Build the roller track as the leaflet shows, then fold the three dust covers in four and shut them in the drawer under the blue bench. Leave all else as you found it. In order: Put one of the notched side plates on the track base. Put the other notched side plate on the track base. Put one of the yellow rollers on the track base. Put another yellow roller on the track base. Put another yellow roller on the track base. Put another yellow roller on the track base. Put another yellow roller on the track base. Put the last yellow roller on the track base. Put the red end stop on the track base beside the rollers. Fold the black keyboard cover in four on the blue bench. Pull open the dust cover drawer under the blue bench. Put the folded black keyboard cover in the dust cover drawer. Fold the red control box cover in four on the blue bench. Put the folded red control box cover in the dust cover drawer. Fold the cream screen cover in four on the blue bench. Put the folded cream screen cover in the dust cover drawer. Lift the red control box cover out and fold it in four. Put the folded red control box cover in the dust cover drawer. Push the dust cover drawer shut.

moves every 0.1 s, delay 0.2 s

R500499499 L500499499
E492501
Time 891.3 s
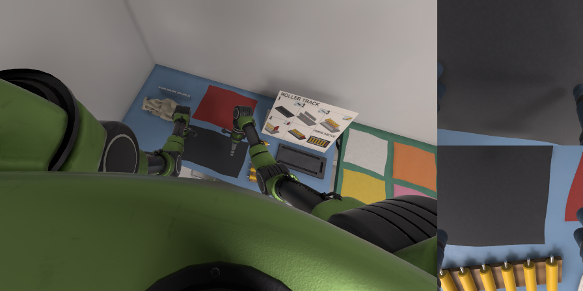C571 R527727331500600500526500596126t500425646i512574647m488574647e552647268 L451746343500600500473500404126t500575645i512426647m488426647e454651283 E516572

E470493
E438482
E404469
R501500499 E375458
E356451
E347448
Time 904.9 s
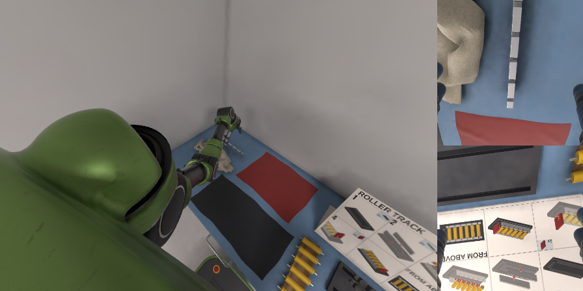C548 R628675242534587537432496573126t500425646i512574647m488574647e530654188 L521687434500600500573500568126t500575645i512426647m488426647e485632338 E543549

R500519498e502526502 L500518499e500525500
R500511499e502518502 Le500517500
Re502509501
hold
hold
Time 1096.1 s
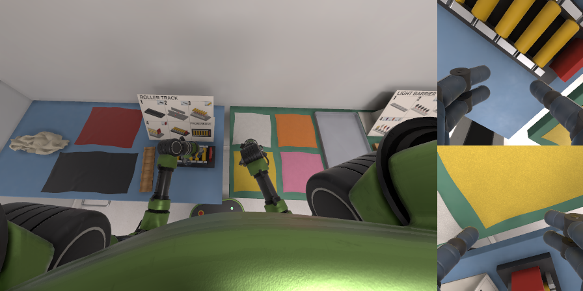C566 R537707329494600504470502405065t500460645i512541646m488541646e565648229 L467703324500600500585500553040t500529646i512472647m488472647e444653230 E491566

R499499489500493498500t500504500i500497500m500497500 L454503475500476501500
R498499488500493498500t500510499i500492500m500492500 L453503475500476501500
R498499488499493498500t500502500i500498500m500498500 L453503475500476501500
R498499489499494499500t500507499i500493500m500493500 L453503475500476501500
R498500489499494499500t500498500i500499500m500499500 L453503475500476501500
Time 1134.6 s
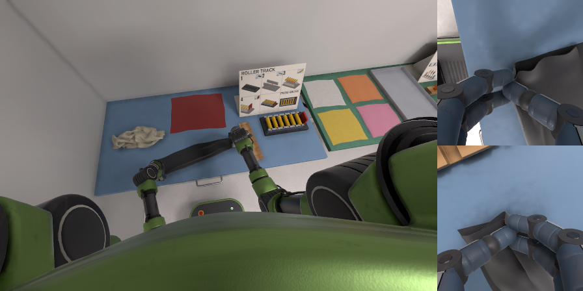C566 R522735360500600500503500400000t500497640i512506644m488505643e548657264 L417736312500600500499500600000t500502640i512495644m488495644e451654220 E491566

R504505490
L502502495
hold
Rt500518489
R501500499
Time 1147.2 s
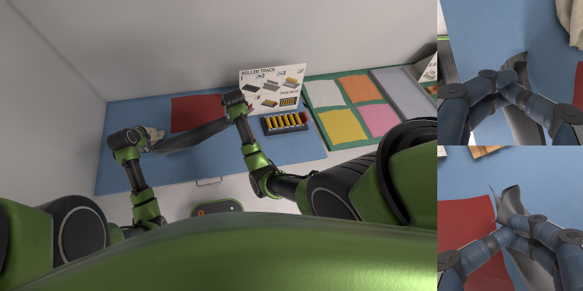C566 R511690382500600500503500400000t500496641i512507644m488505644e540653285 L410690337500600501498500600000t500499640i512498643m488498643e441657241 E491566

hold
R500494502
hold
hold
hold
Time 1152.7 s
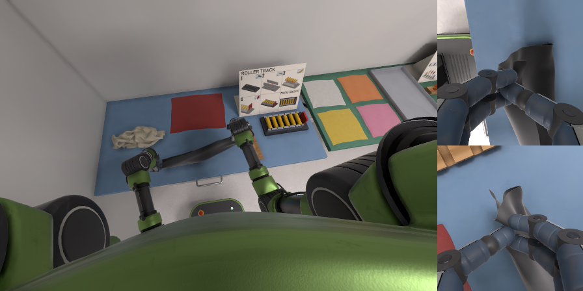C566 R519715364500600500503500400000t500496641i512507644m488505644e548657264 L417709319500600500498500600000t500499640i512498643m488498643e450654220 E491566

R489486526 L489468526
R489485526 L489467526
R489484525 L490467526
R489483525 L490467526
R489482524 L490467525
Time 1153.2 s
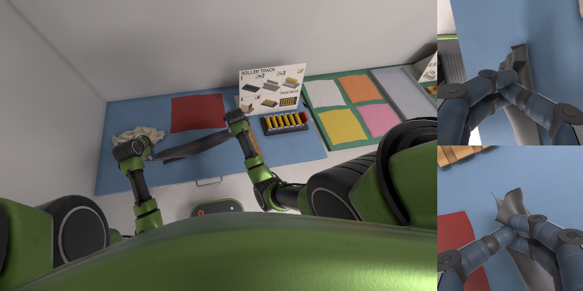C566 R514710374500600500503500400000t500496641i512507644m488505644e545656274 L413697329500600500498500600000t500499640i512498643m488498643e445656231 E491566

R489481523 L490466525
R489481522 L490466525
R489481523 L490466525
R488481523 L491467525i500516491
R489483522 L491470524m500516491
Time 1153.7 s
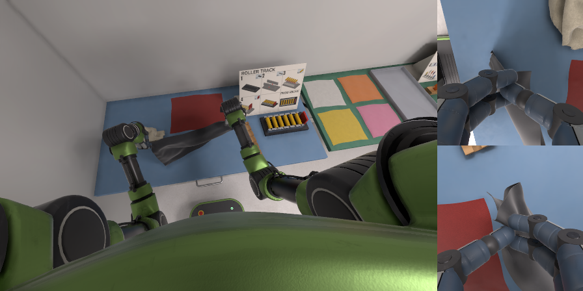C566 R510704383500600500503500400000t500496641i512507644m488505644e541653283 L409685339500600500498500600000t500499640i512498643m488498643e440657244 E491566

R489485520 L492473523
R491488518 L492480521
R492492515 L493487519i500516491
R494496512 L493494516
R496499509 L494498513t500487492i500512494m500512494
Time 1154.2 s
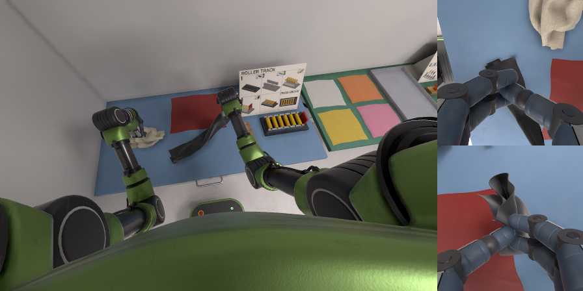C566 R506698391500600499503499400000t500496641i512507644m488505644e537650292 L406674348500600500498500600000t500499640i512499643m488498643e435656257 E491566

R498502505 L496502509t500493496i500507497m500507497
R499503503 L498503505t500499499i500503499m500502499
R500504499 L501505499t500504502i500498501m500498501
R502505496 L503506495t500507503i500495502m500495502
R504507492 L505508490
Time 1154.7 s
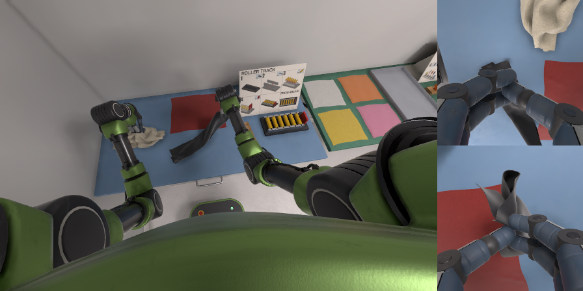C566 R504698394500600499503499400000t500496641i512507644m488505644e536648296 L404674353500600500498500600000t500501641i512497644m488497644e433655262 E491566

R505509489 L506510486
R506511487 L507511482
R507513484 L508512479t500491496i500508497m500507497
R508515483 L509512478t500502502i500501501m500501501
R508515483 L510513478t500502502i500501501m500501501
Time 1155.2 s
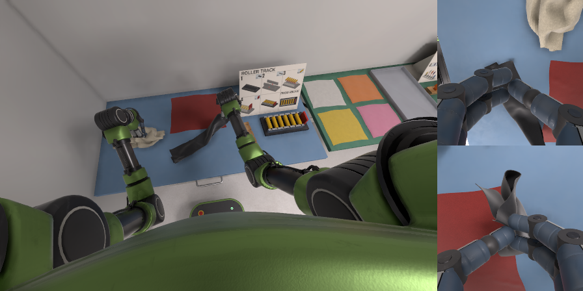C566 R506702391500600500503500400000t500496641i512507644m488505644e537650293 L405678349500600500498500600000t500507643i512493646m488493646e435656257 E491566

R508515483 L510513478t500502502
R508514483 L509513478t500496498i500505498m500504498
R508513483 L509514479t500484491i500514493m500513493
R507510486 L507511483t500475484i500522488m500521488
Lt500480488i500518490m500517491
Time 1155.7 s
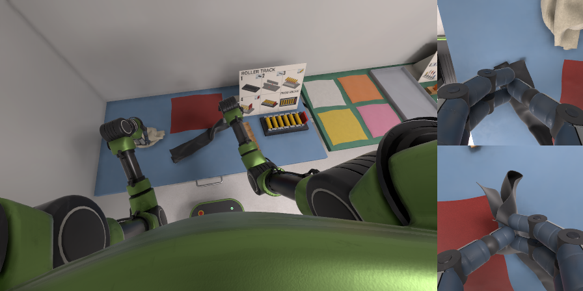C566 R508708385500600500503500400000t500496641i512507644m488505644e539652287 L409683341500600500498500600000t500505644i512496646m488496646e439657248 E491566

Lt500488493i500511494m500510495
L501501498t500496497i500505497m500505498
Lt500502501i500500499m500500501
Lt500506502i500497501m500496501
Li500497501m500497501
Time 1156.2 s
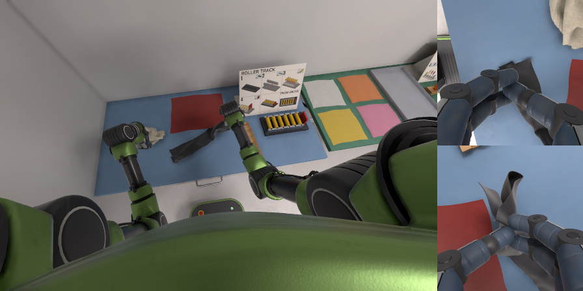C566 R510710383500600500503500400000t500496641i512507644m488505644e541653284 L410686338500600500498500600000t500502642i512499645m488498645e440657244 E491566

L503503500500503500500i500497501m500497501
L507513504500510500500t500506502i500495501m500496501
L512522509500517500500t500509502i500491501m500492501
L515528512500521500500t500508502i500491501m500492501
L516531513501523500500t500507501i500491501m500492501
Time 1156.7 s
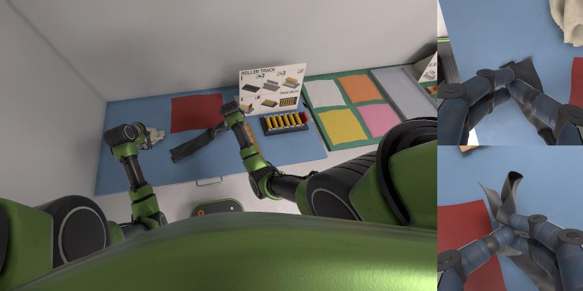C566 R510710382500600500503500400000t500496641i512507644m488505644e541653284 L411688338500600500503500600000t500509644i512494646m488493646e440657243 E491566

L516532512501523500500i500495500m500495500
L516532512501523500500t500504500i500495500m500495500
L516531512500524500500i500497500m500497500
L516531512500524500500t500504500i500496500m500496500
L516532512500524500500t500502501i500498500m500498500
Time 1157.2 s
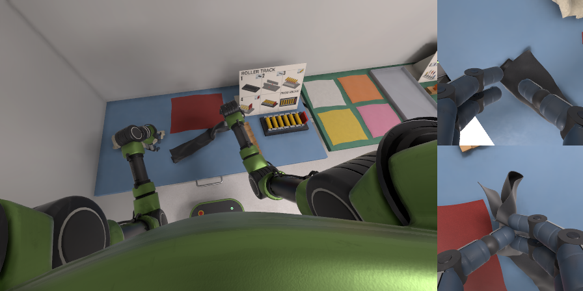C566 R510710382500600500503500400000t500496641i512507644m488505644e541653284 L417700343500600500533500594017t500518645i512484647m488484647e440657245 E491566

L516532513501523500500t500503501i500497500m500496500
L517532512501523500500t500502500
L517531512501524500500t500504500i500496500m500496500
L517531512500524500500
L515532512500523499500t500504500i500496500m500496500
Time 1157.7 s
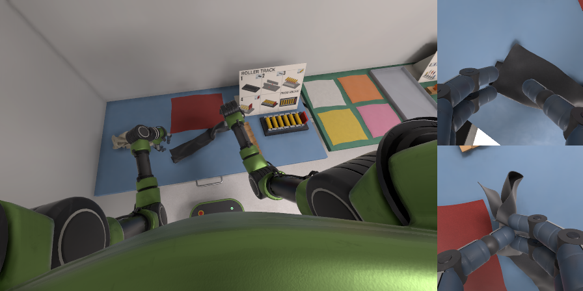C566 R510710382500600500503500400000t500496641i512507644m488505644e541653284 L423713349499600500561500579025t500522646i512480647m488479647e438657251 E491566

L514531511500521499500
L511531508500517499500
L508530505
L504530502
L502530500
